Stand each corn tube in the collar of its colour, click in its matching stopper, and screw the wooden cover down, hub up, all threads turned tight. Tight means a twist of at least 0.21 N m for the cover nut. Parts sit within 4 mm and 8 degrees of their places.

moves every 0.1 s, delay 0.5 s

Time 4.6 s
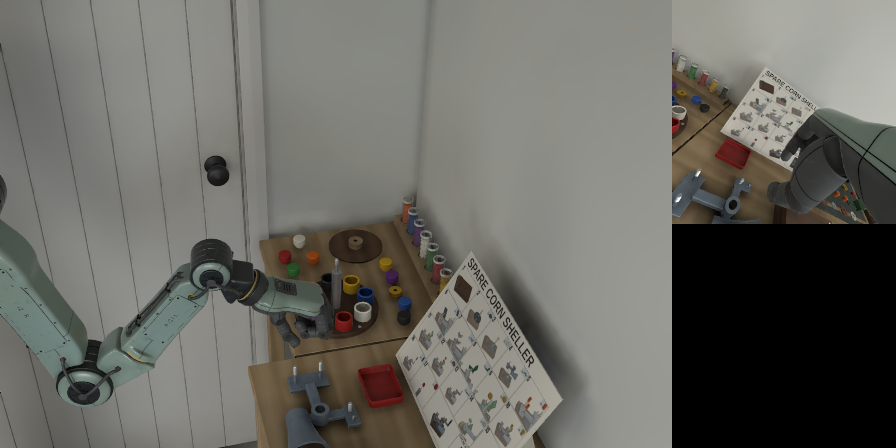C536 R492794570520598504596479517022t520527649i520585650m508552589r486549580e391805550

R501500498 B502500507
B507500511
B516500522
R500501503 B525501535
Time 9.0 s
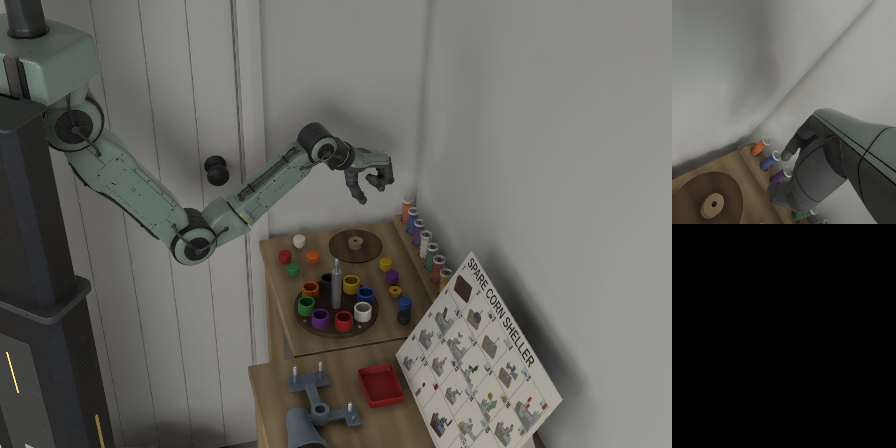C536 R531811709521598508574479564023t520527649i520585650m508552589r486549580e430795644

R522516522499495497500
R517516517500496498500
R509510510
R503503503
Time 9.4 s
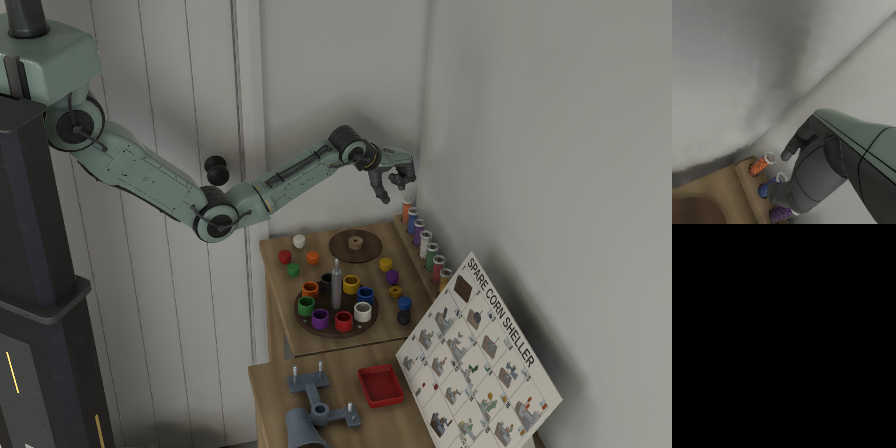C536 R544819722522597507566480572023t520527649i520585650m508552589r486549580e441785652

hold
hold
R500507501
R500515502t500502500i500499500
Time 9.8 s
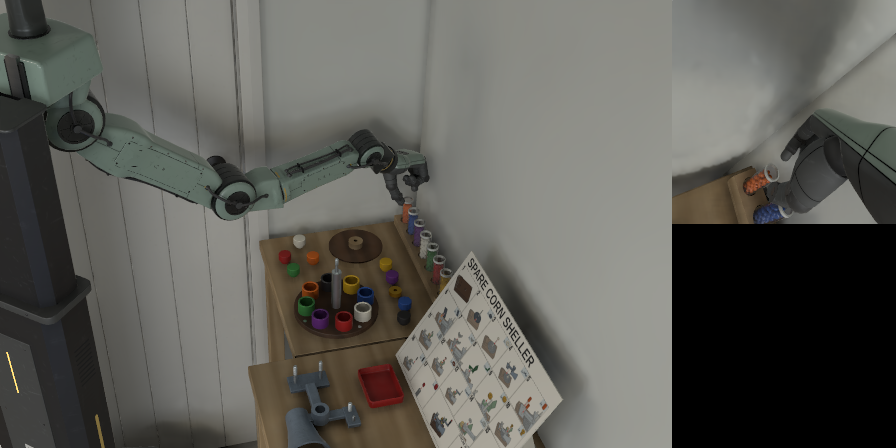C536 R551826729523597507562480576023t520527649i520585650m508552589r486549580e448776656

R499517501t500505500i501496500
R499514500t500505500
R500508500t500504500i500496500
R500502500t500504500i500496500
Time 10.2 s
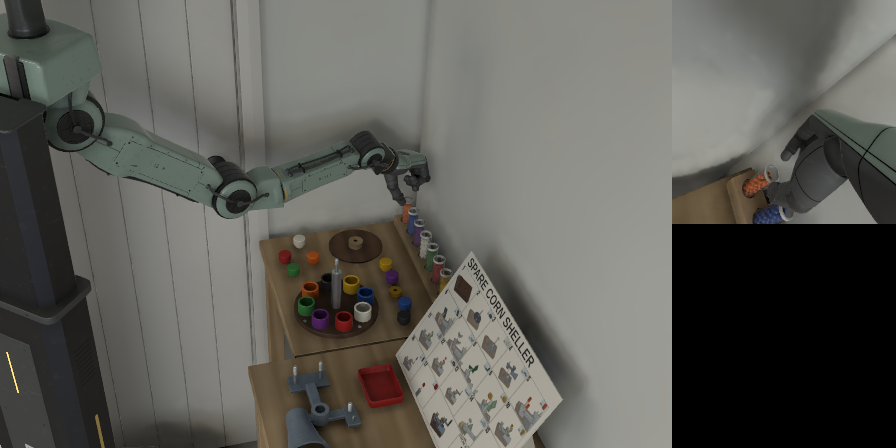C536 R551827729524597507562479576023t520527649i520585650m508552589r486549580e448776656

Ri500496500
Rt499504500i500495500
Rt500502499i500497499
R500498500t501508498i501492498m500500497r500500497
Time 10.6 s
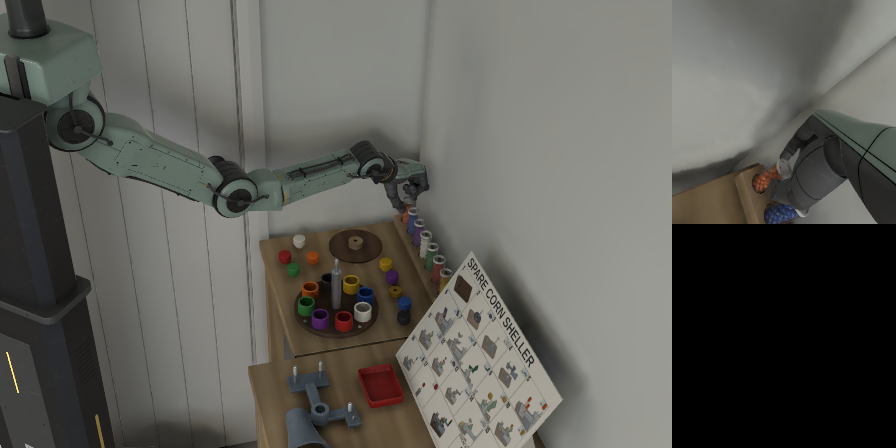C536 R551833730524597507562479576015t520533649i520580650m508552589r486549580e448775657

R500485500t502515496i502486496m500500496r500500496
R498473498t502516496i502486496
R491473490500501500500t501517496i502485496m500500496r500500497
R484481481500503500500m500500496r500500497
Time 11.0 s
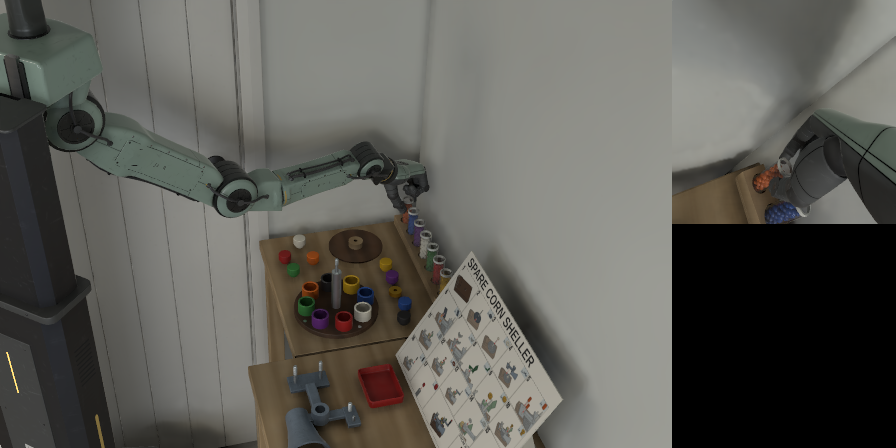C536 R551833730524597507562479576013t519534649i520578650m508552589r486549580e448775657

R479487476500504500500m500500496r500500497
R474494470499504501500t502516495m500500496r500501497
R470500466499504501500m500500496r500501497
R468501463500505500500
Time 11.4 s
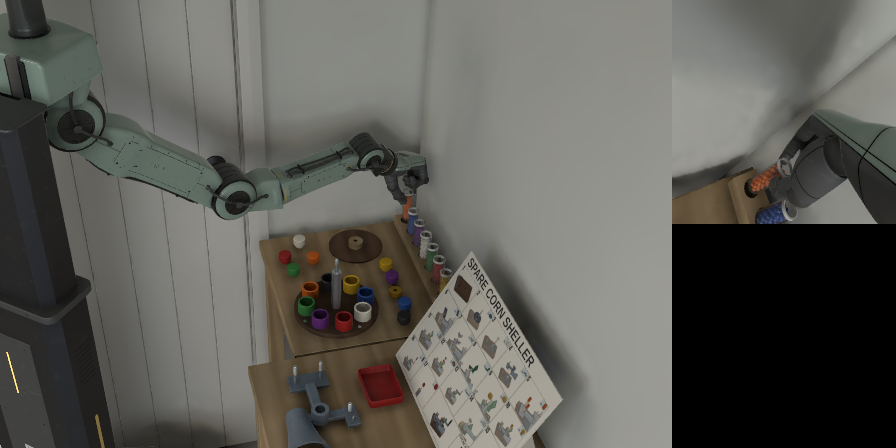C536 R550824728524597507562479575011t520535648i521577650m508553585r487549576e446779655

R467501462500506501500m500500497r500501497
R467501461499506501500
R467501461499505501500m500501498r500501498
R467501462499505501500
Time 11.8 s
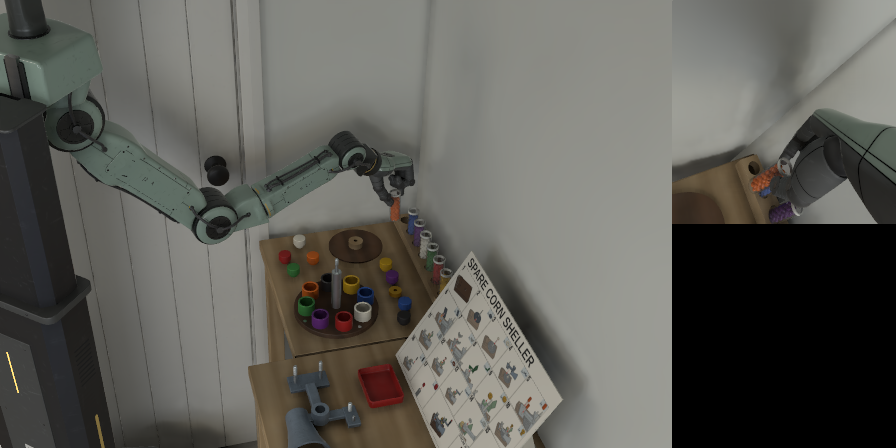C536 R539821715525597506567479572010t519536648i521577650m508553580r486550571e434791647

R467501461499505501500
R467501461500505501500
R467501461500506501500
R467502462499506501500
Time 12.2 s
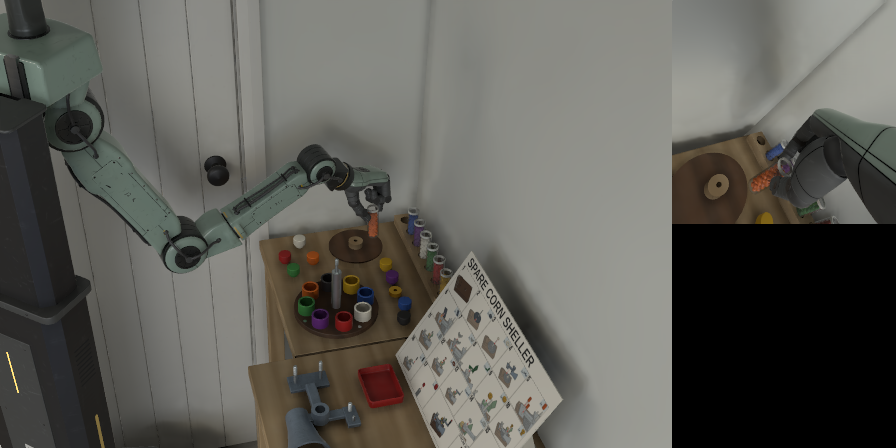C536 R524821698525597504572478565010t519536648i521577650m508553576r486551568e419802637

R467502462499505500500
R467501462499505500500
R469502463499505501500
R475505470499505501500
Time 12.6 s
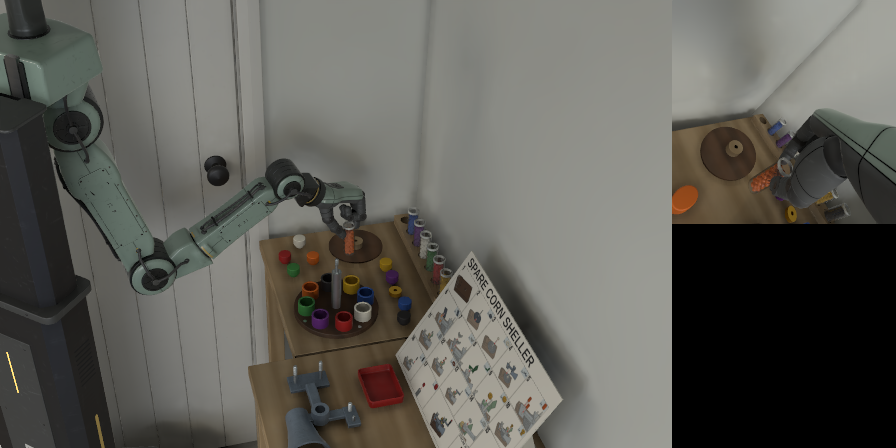C536 R509821680525597503578478559011t519536648i521577650m508554576r486551568e402808627

R482507480
R491505490
hold
R501501500
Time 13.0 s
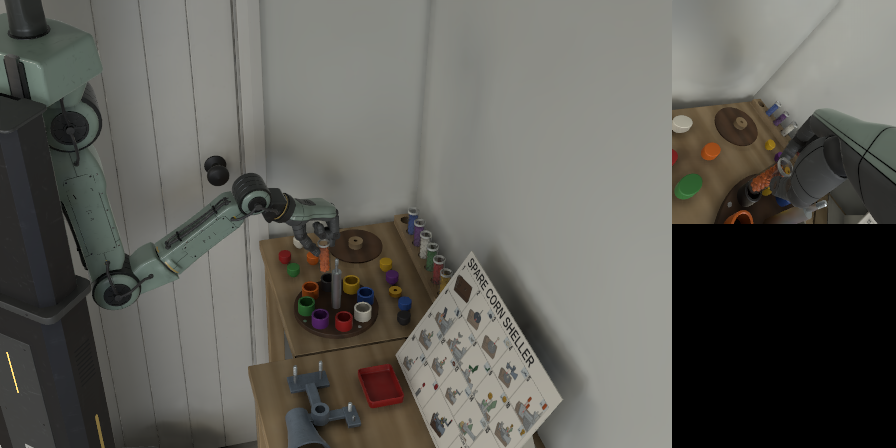C536 R495821663525597500582478553011t519536648i521577650m508554576r486551568e385810620

R501501500500501501500
hold
R499500500500500500500
R500501500
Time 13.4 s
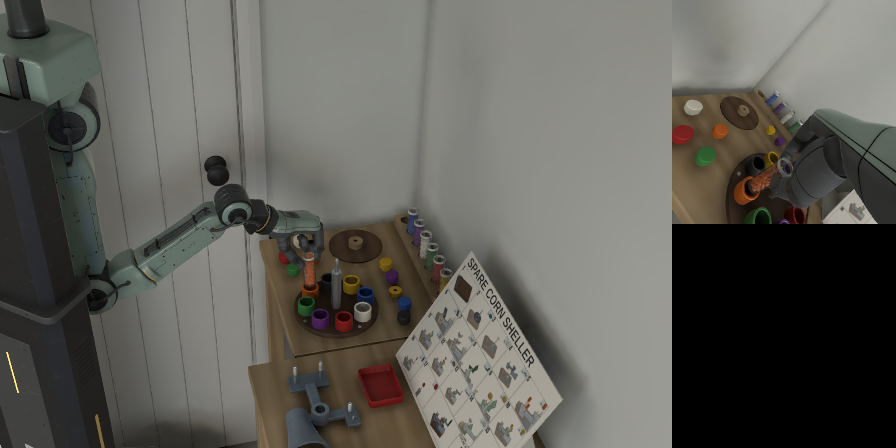C536 R490823658525597499583479551011t519536648i521577650m508554576r486551568e378810618

R500505500
R501509501t502511497i502489497r500501499
R500511501t501503499i501497499r500501500
R500512500t500499500i500501500r500499500
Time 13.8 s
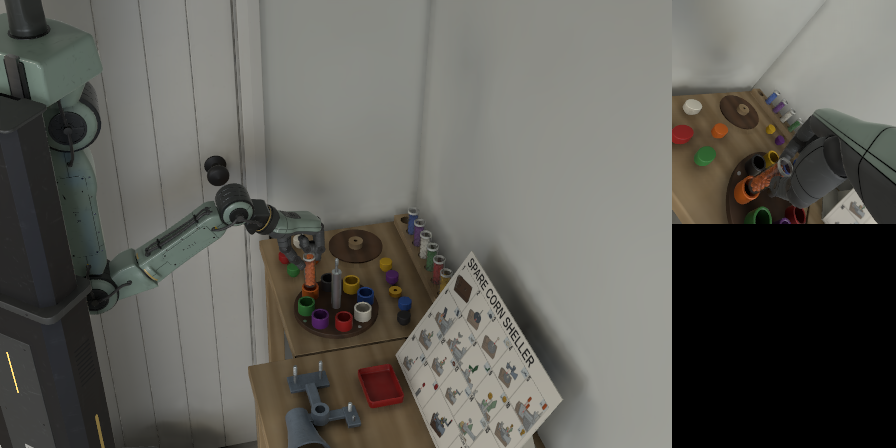C536 R490823658525597499584479550011t519536648i521577650m508554576r486551568e379810618

R500515500r500499501
R500515500i500501500
R500508500t500499500i500501500
Rt500497500i499503500
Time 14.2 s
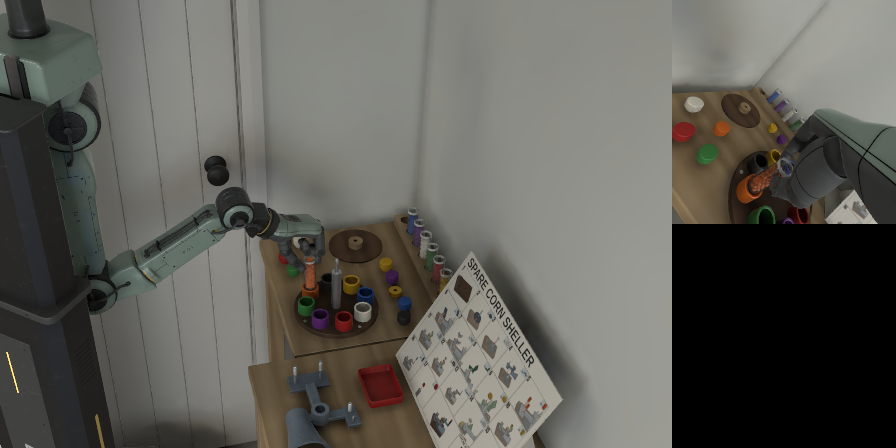C536 R490827658524597499584480550012t520535648i521578650m508554576r486552568e377810617

Rt500493500i499506500m500499504r500499503
R500500500t500495500i499505500m500500507r500499506
R500497500i500502500m500500507r500499507
R500485500m500500504r500499507
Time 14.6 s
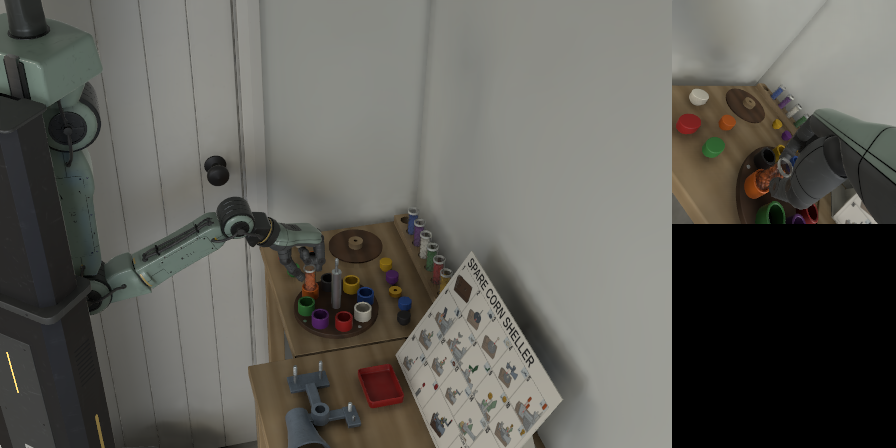C536 R490832658525597499584479550015t519533648i521580650m508554576r486551568e375810617

R503473502m500500503r500499505
R513470508500498500500m500500503
R525475516500497500500
R535487522500496500500m500500503r500500501
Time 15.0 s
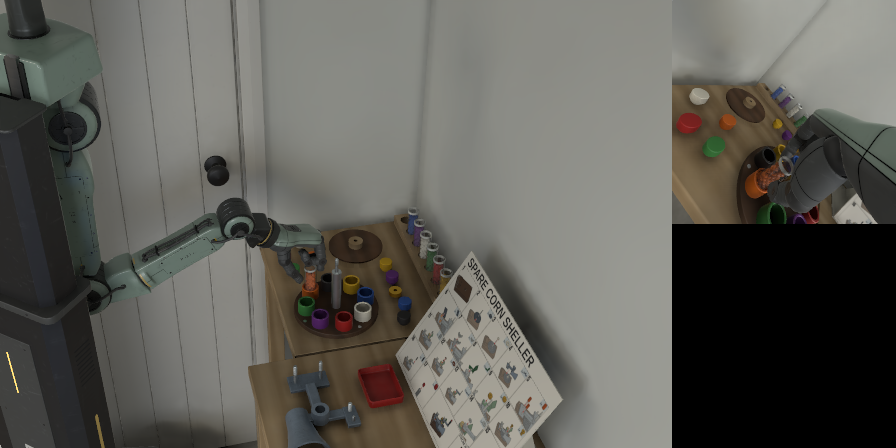C536 R490832658525597499584479550022t519528648i520585650m508553582r487549574e375810617

R540499524500495500500
R542503524500495500500m500500502
R543504523500495500500m500500502
R543504522500495499500
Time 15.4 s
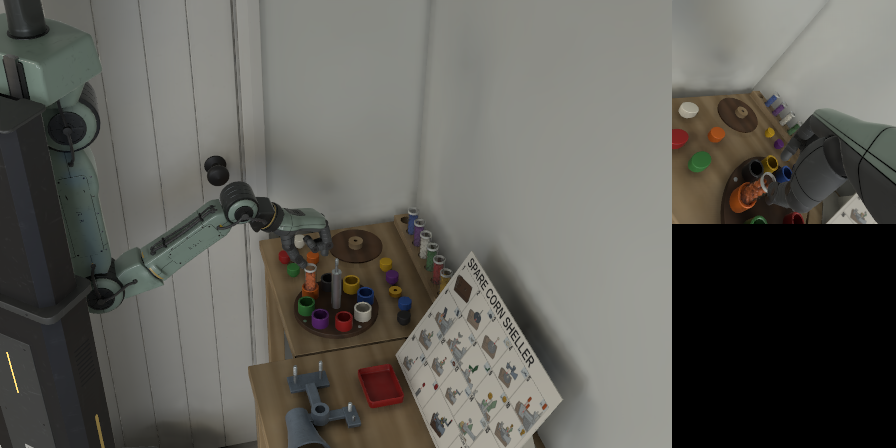C536 R496820662525597500583479552022t519528648i520585650m508553586r487548579e387810620

R544504521501495499500
R544504520501495499500
R544503519500495499500
R545503519500495499500
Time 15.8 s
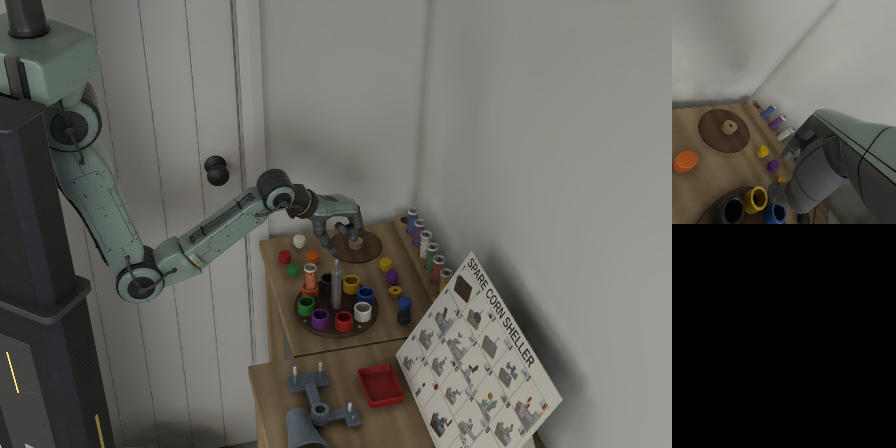C536 R517820674524597501578480559022t519528648i520585650m508553589r487548580e406807626

R545504519501495499500
R543504518501495499500
R540504517501496499500
R533506513500497499500
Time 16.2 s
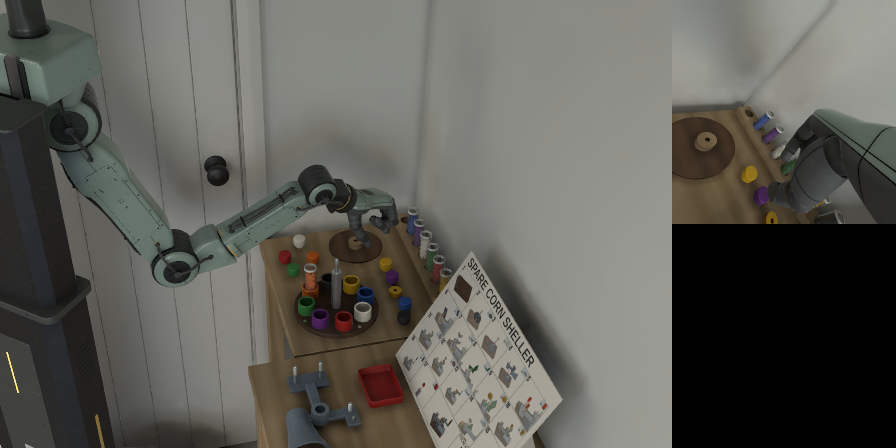C536 R534822682524597503574480565022t519528648i520585650m508553589r487548580e424800632

R524509509500497499500
R512507505
R504503501
hold
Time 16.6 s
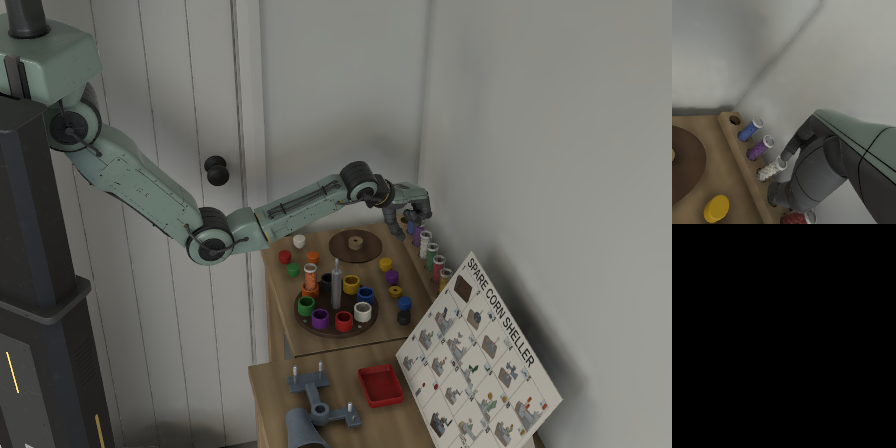C536 R555824691523597505568480570022t519528648i520585650m508553589r487548580e442788638

hold
R500508500
R500515500t500501500i500498500
R500517500t500504500i500494500
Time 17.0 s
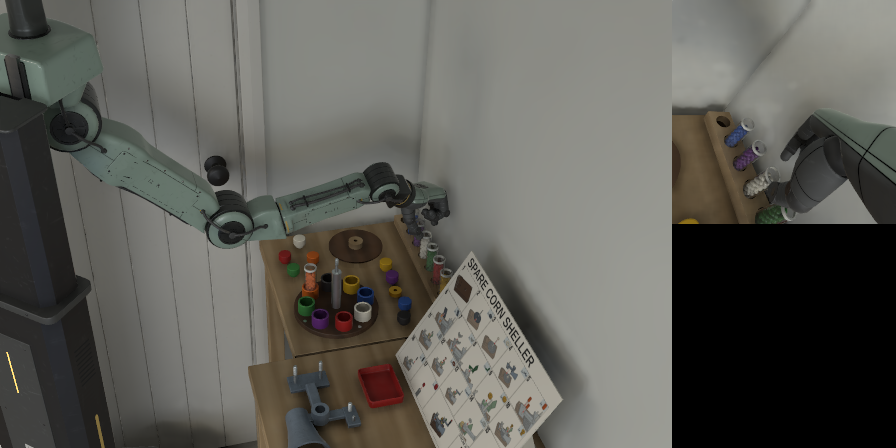C536 R560826693524597505567480572022t519528648i520585650m508553589r487548580e448783639

R500514500
R500508500t500504500i501494500
Rt500503500i501494500
Rt500503500i501494500
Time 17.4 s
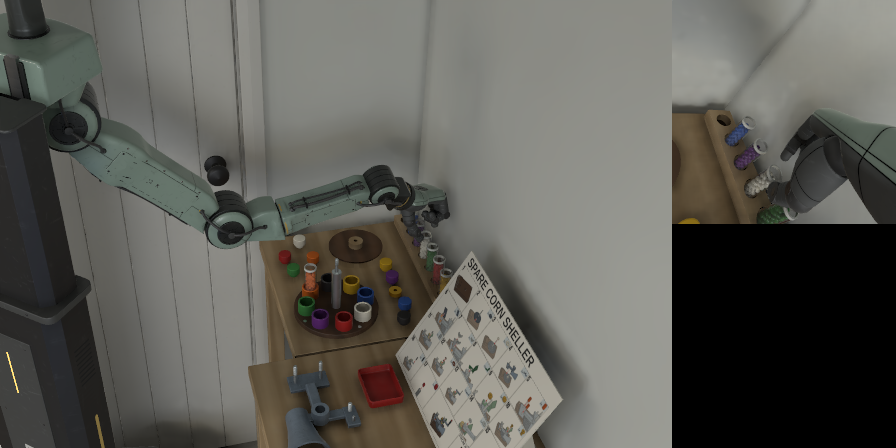C536 R560830693524597506567479572021t519528648i520584650m508553589r487548580e448783639

Rt500501500i500497499
Rt501508498i501492497m500500498r500500498
R499498500t501514496i502487495m500499496r500500496
R500486500t501517495i502485495
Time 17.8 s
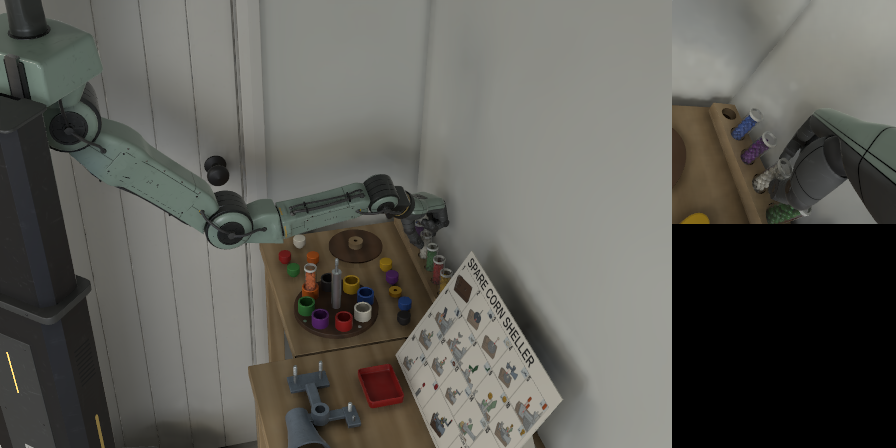C536 R560833693524597506567479572014t519532649i521577650m508553589r487548580e448783639

R498474498m500500496r500500496
R490472490500503500500i502486496m500500496r500500497
R481478481500505500500t502516496m500500496r500500497
R474487473500507500500m500500496r500501497
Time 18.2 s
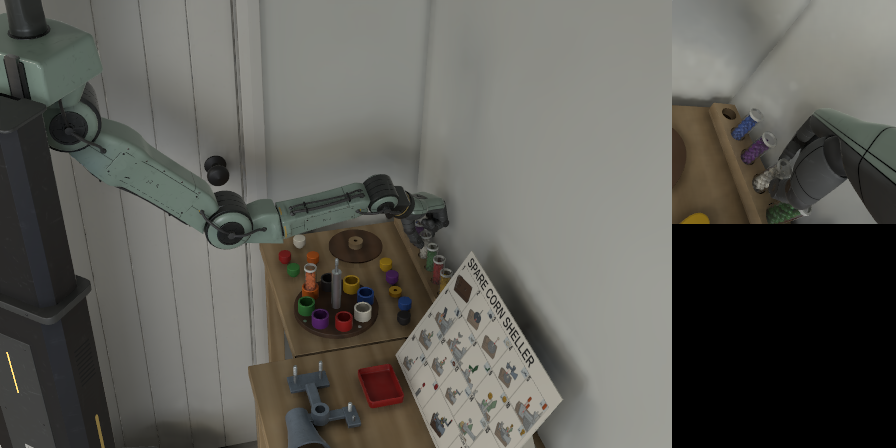C536 R560832693524597506567479572012t520533648i521575649m508552586r487549577e448783639

R469496468500508500500
R466500466500508501500m500500496r500501497
R466501465500509501500
R468501465500509501500m500501497r500501497
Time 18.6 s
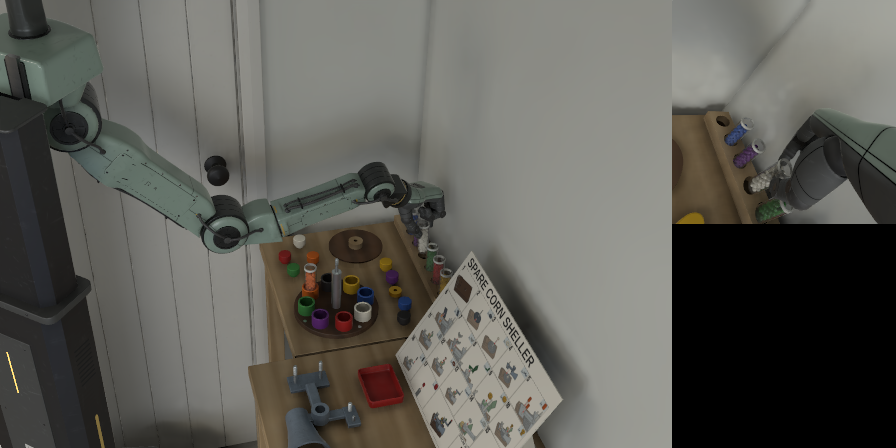C536 R556822689525597505569479569011t519534648i521575650m509552582r487549573e443788637

R468501464499509501500
R471501462499509500500
R473502461500508500500r500501499
R475502459499508501500
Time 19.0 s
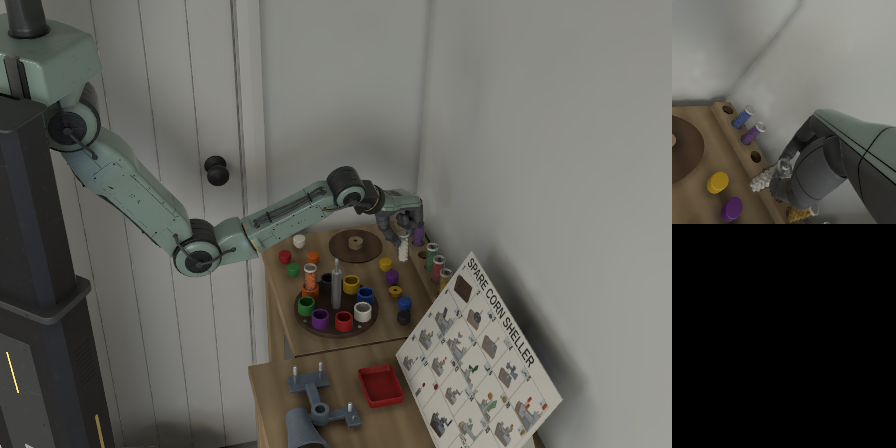C536 R542821674525597502578478559011t519534648i521575650m509552578r487550570e428799630

R478501458499509501500
R483504465500507501500
R489508474500505501500
R495506486499503501500
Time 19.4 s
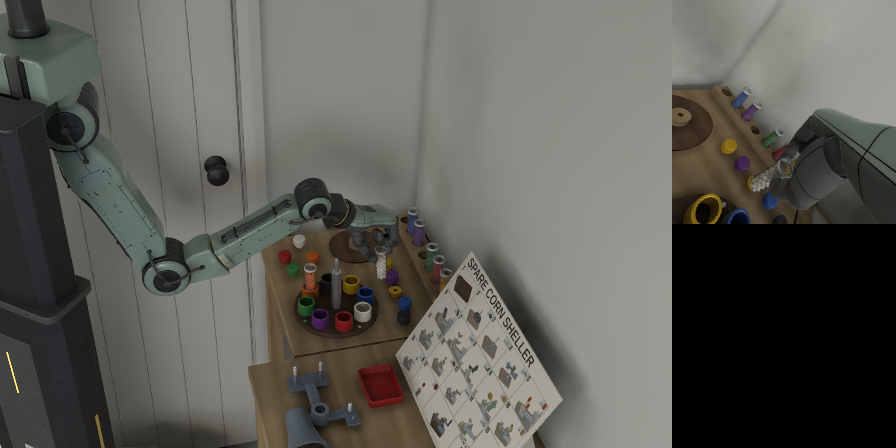C536 R528821657526597499585478548012t519534648i521575650m509554576r486551568e413805624

R498502495
hold
hold
R500505500
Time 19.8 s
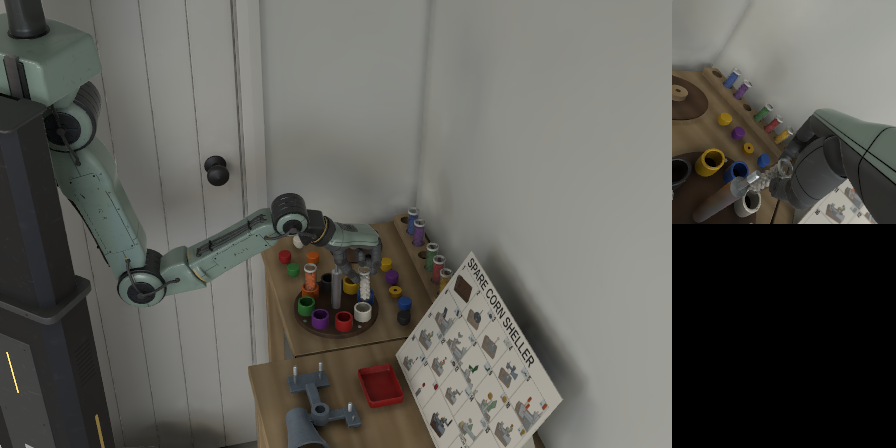C536 R521823641525597496590479539012t519534648i521575650m509554576r486551567e403808620

R501509500t502512497i502489497
R501512501t501504499i501496499
R500513501t500499500i500501500
R499514500
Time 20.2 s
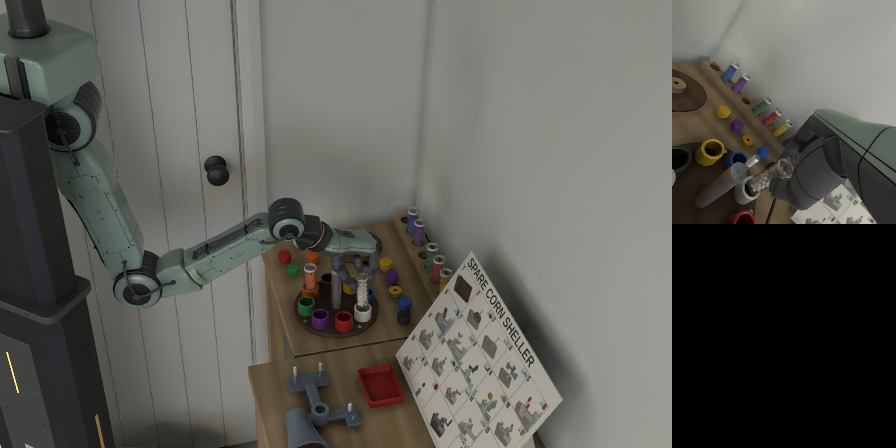C536 R520823640524597496590479538012t519534648i521575650m509554576r486551567e403808620

R500514500t500499500
R500510500i500501500
Rt500497500i500503500
Rt500494500i499507500m500499504r500499504
